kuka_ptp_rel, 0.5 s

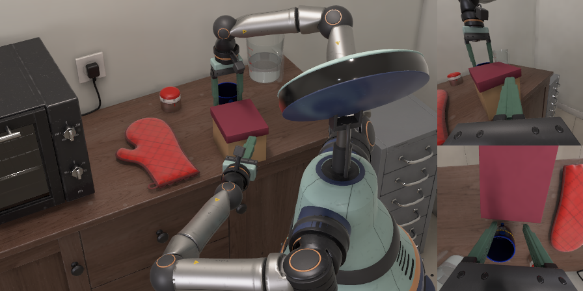R joints -22 132 14 89 -48 80 -118, 421 -412 907, -2 3 -100, 80 60 1, 58. L joints 77 7 -95 108 -15 -13 -89, 308 -261 904, 3 -100 -4, -100 -3 0, 0. Torso joints 171. Camera -105 1175 2086, 26 -74 -62, -95 -31 -3

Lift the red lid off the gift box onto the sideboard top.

R: PTP_REL {A1 2.22, A2 -0.24, A3 -0.62, A4 3.84, A5 -0.34, A6 -0.78, A7 2.47}
L: PTP_REL {A1 -0.07, A2 -2.17, A3 0.39, A4 -3.54, A5 -0.04, A6 1.00, A7 0.26}
